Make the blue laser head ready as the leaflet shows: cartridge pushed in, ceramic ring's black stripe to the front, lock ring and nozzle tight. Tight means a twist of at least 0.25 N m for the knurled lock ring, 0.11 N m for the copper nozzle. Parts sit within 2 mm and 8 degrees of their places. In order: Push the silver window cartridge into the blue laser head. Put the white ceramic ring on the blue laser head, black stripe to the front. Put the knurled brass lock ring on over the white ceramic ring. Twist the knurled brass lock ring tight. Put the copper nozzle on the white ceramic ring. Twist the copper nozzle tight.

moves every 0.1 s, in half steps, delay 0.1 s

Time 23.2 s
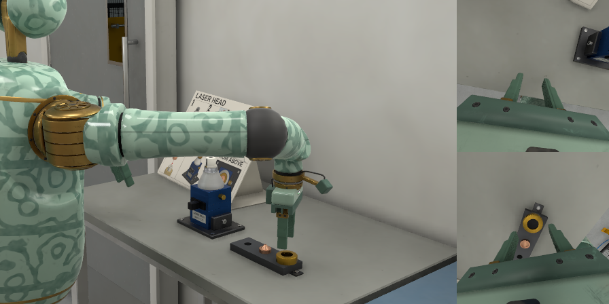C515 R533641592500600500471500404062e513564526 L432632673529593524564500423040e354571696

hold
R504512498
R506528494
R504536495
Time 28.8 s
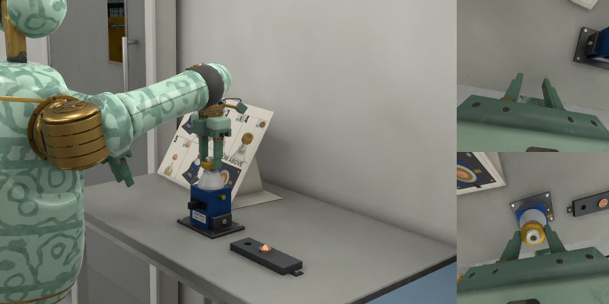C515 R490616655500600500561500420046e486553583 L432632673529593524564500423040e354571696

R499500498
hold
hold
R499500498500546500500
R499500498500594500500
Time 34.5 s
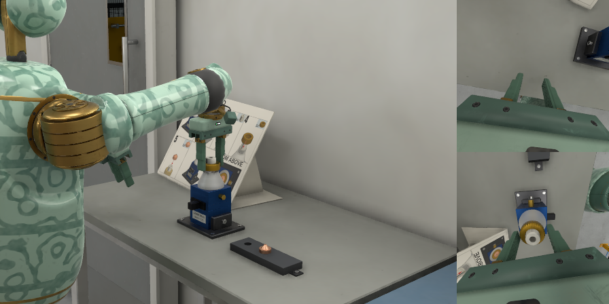C515 R490616655500600500450500413056e486555583 L432632673529593524564500423040e354571696

R499500498500390500500
R500500500501390502500
R499500498500392500500
R499498498500400500500
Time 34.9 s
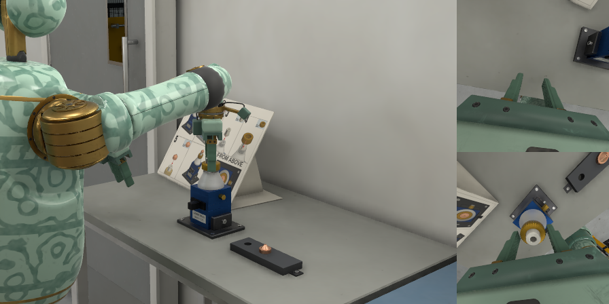C515 R490616655500600500532500405056e486554583 L432632673529593524564500423040e354571696

R499498498500438500500
R500498500500478500500
hold
hold
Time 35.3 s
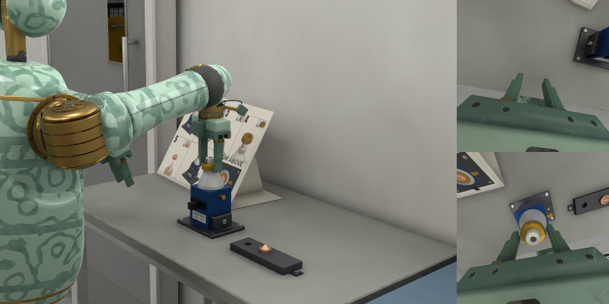C515 R490616655500600500557500418056e486553583 L432632673529593524564500423040e354571696

R499500498500502500482
hold
hold
hold
R500498500500508500500
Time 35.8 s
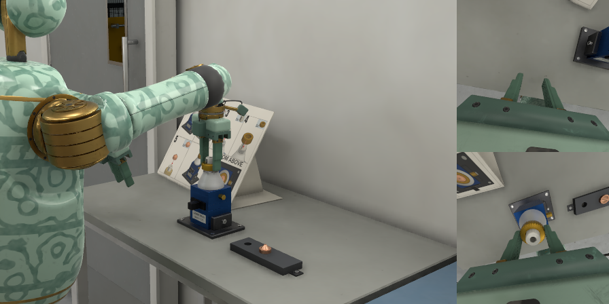C515 R490616655500600500556500417045e486553583 L432632673529593524564500423040e354571696

R500498500500546500490
R500498500500588500500
R500498500500606500500
R499498498500608500500
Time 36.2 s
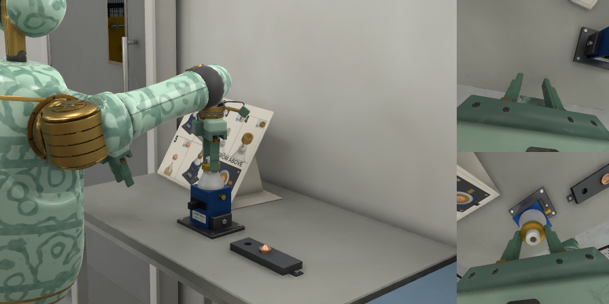C515 R490616655500600500514500401045e486554583 L432632673529593524564500423040e354571696

R499498498500608500500
R499498498500610500500
R499498498500608500500
R499498498500608500500
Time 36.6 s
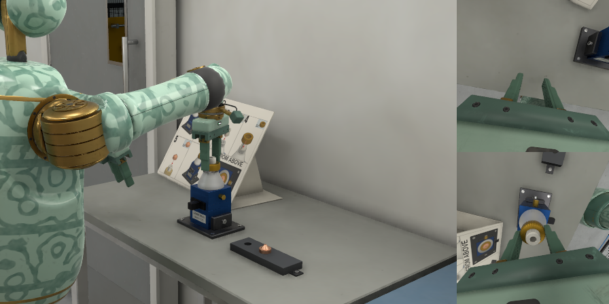C515 R490616655500600500437500423045e486554583 L432632673529593524564500423040e354571696

R499498498500610500500e504512498
R499498498500610500500
R498498496500608500500
R498498496500608500500
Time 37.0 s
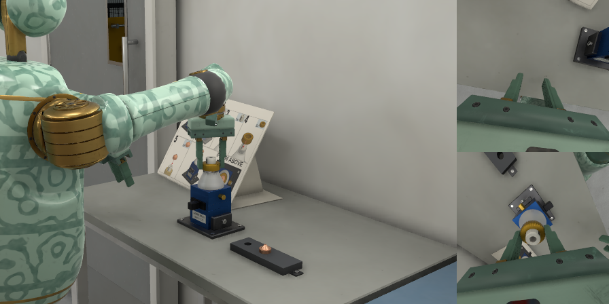C515 R490617655500600500400500496045e487557583 L432632673529593524564500423040e354571696

R498498496500608500500
R496498497500608500500
R496498497500610500500
R496498497500610500500
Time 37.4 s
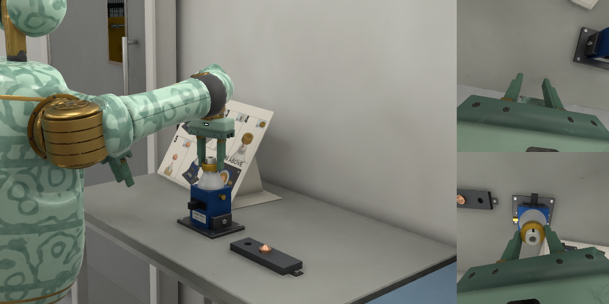C515 R490617655500600500429500571045e487558583 L432632673529593524564500423040e354571696

R496498497500610500500
R496498497500608500500
R497498499500608500500
R497498499500608500500
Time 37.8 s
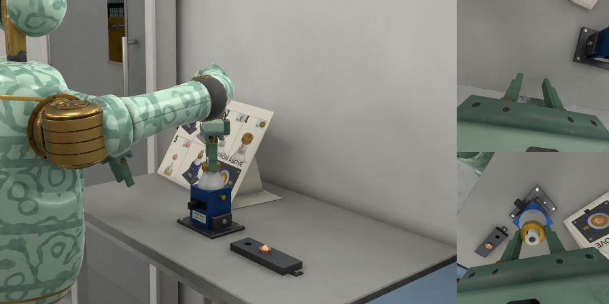C515 R490617655500600500506500600045e487559583 L432632673529593524564500423040e354571696

R497498499501608502500
R496498500501608502500
R496498500500610500500
R496498502500610500500e498516501
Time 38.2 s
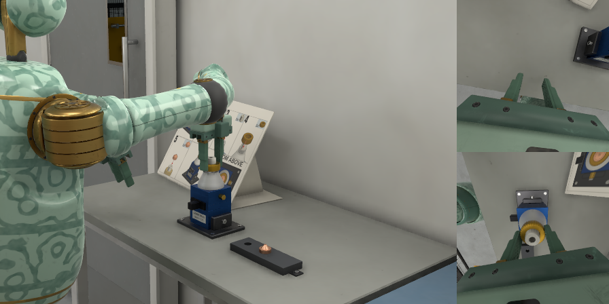C515 R490617655500600500578500563045e488561583 L432632673529593524564500423040e354571696

R498498501500608500500
R498496501501602502500
R498496501501568502500
R498496501500532500515
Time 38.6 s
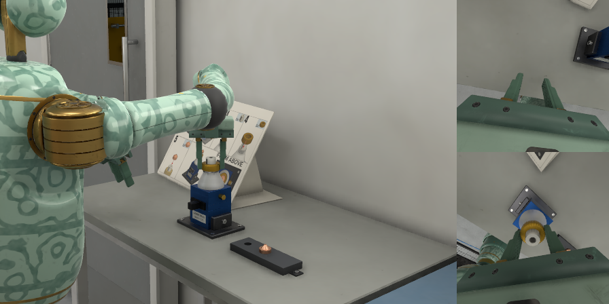C515 R490617655500600499600500491045e488564583 L432632673529593524564500423040e354571696

R498496501502510499511
hold
R500500500501500502500
R500500500499492503500
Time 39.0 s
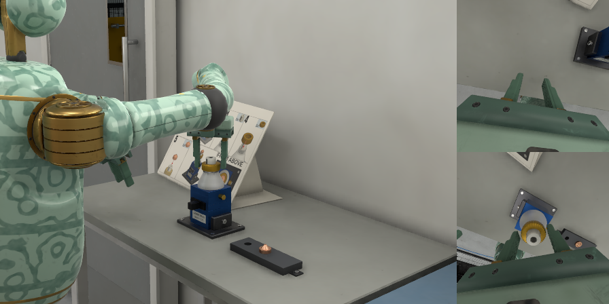C515 R490616655500600500599500483056e488564583 L432632673529593524564500423040e354571696

R499500498500454500500
R499500498502412499500
R499498498500394500500
R500498500499390498500
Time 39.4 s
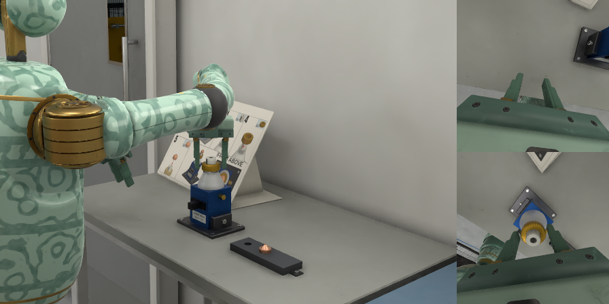C515 R490617655500600500596500528056e488562583 L432632673529593524564500423040e354571696

R500500500499392498500
R499500498500392500500
R499498498500390500500
R499498498500390500500
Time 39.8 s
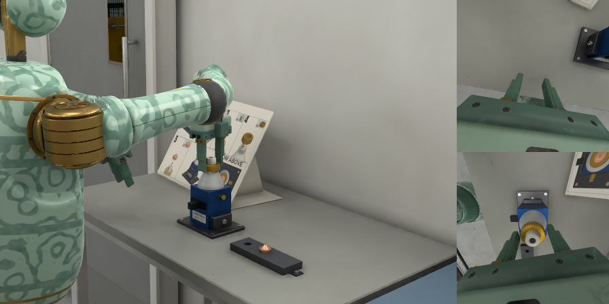C515 R490617655500600500544500590056e487560583 L432632673529593524564500423040e354571696

R499498498500392500500
R500498500500392500500
R500498500500392500500
R499500498500392500500
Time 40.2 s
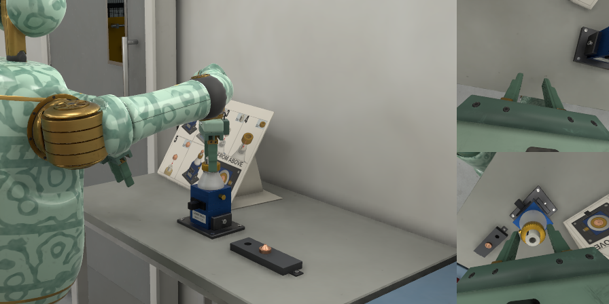C515 R490617655500600499463501593056e487558583 L432632673529593524564500423040e354571696

R499500498500390500500
R500498500500390500500
R500498500501392502500
R499498498501392502500
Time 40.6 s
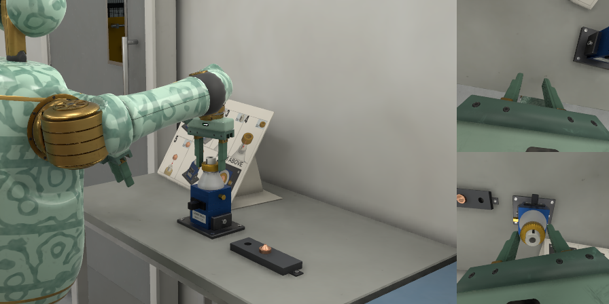C515 R490617655500600499406500535056e487556583 L432632673529593524564500423040e354571696

R499500498500390500500
R497500499500390500500
R500498500500392500500
R500498500500392500500
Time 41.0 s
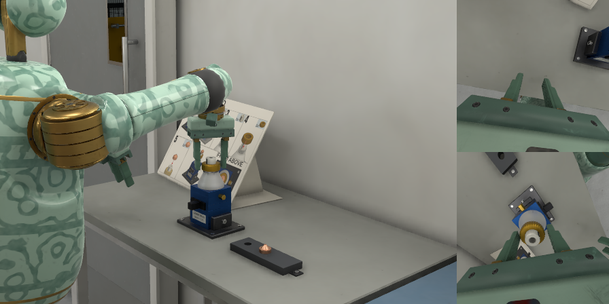C515 R490617655500600499411500454056e486555583 L432632673529593524564500423040e354571696

R500498500500390500500e501504497
R499500498501390502500
R499500498501392502500
R499498498500392500500
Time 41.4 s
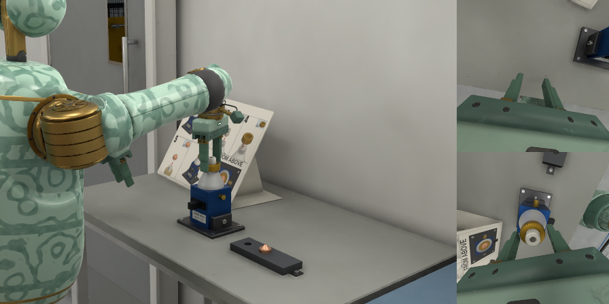C515 R490617655500600500475500403056e487555583 L432632673529593524564500423040e354571696

R500498500500392500500
R500500500500398500500
R499500498500436500500
hold
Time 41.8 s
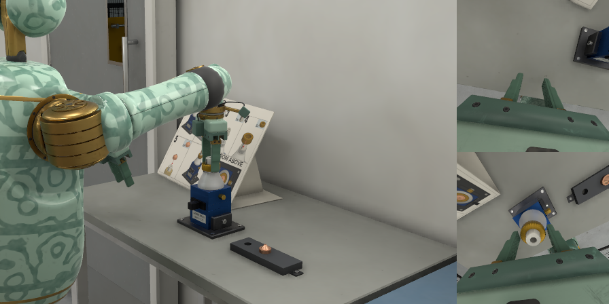C515 R490617655500600500549500413056e486554583 L432632673529593524564500423040e354571696

R499498498500498500500
hold
R500498500500500500482
hold
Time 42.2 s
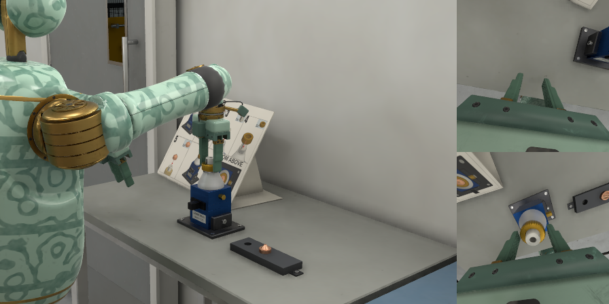C515 R490617655500600500553500415051e486554583 L432632673529593524564500423040e354571696

hold
hold
R499500498500508500500
R499500498500548500500
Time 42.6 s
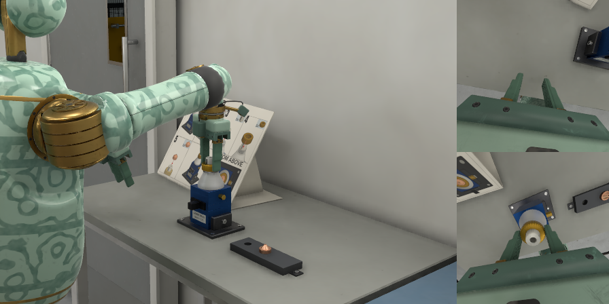C515 R490617655500600500551500414046e486554583 L432632673529593524564500423040e354571696

R499500498500588500500
R499500498500604500500
R499500498500610500500
R499500498500610500500
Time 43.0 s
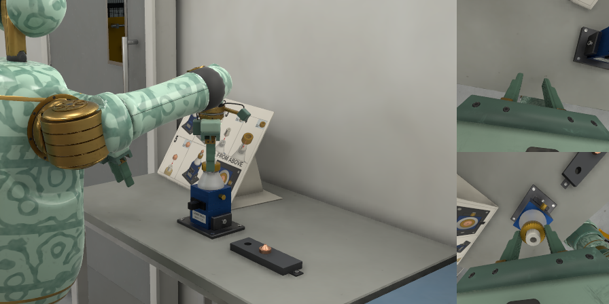C515 R490617655500600500478500402047e486554583 L432632673529593524564500423040e354571696

R499500498500608500500
R499500498500608500500
R499500498500608500500
R499500498500610500500
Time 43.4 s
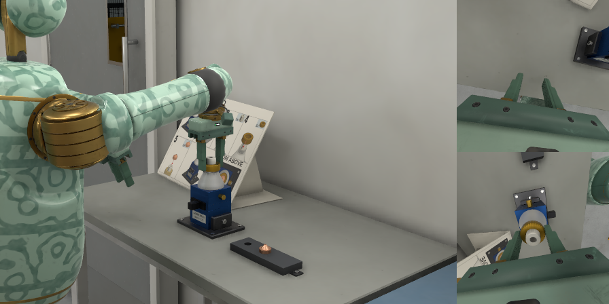C515 R490617655500600500413500450047e487555583 L432632673529593524564500423040e354571696

R499500498500610500500
R499500498500608500500
R499500498500610500500
R498500496500610500500e504512500
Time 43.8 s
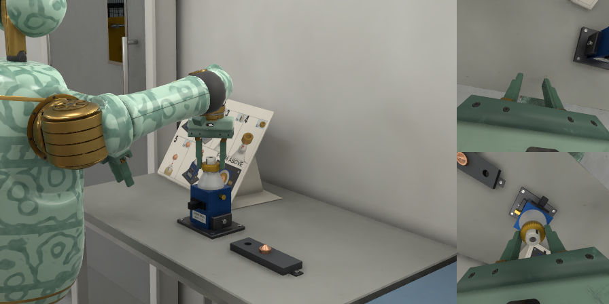C515 R490617655500600500405500531047e487556583 L432632673529593524564500423040e354571696

R496500497500610500500
R497498499500608500500
R497498499500608500500
R497498499501610502500
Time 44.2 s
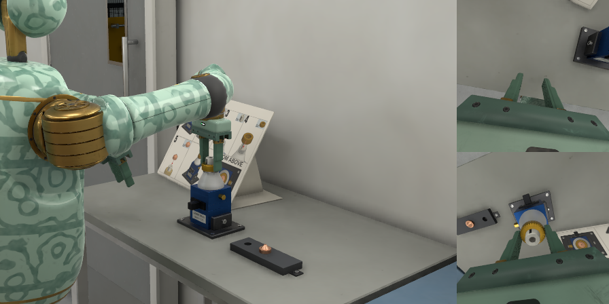C515 R490617655501600500459500591047e487558583 L432632673529593524564500423040e354571696

R497498499501608502500
R497498499501608502500
R497498499501608502500
R497498499500610500500
